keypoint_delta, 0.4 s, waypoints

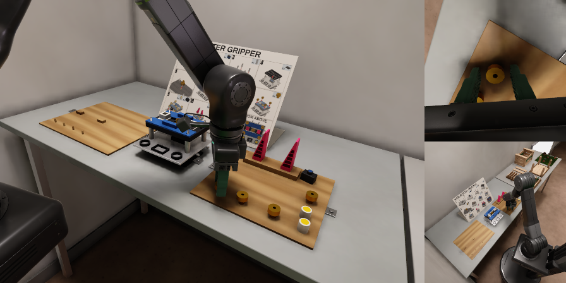R 46 375 496, 0 100 0, -5 0 100, 42. Base. Camera 399, 3 47 88, 100 -7 0

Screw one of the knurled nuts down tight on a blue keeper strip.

R500501500499499536502499464 B500500500
